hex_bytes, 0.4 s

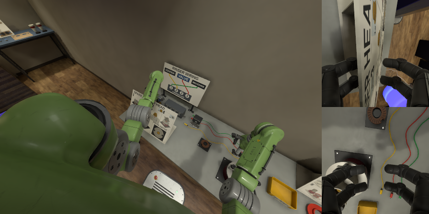R 478 705 196, 0 100 0, 48 0 88, 32, tips 18 -24 131, 18 24 131, -18 24 131, -18 -23 130. L -78 675 493, -19 94 -28, -53 -34 -78, 20, tips 18 20 129, 18 -17 129, -18 -17 129, -18 17 129. Base. Camera 880, 0 80 60, 100 0 0

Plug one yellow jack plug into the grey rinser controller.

800800800800800800C008008008008008008008008008008008008007EF80F7F4800800800CBB80080E8098007D980E8007D980E80082780E800800800
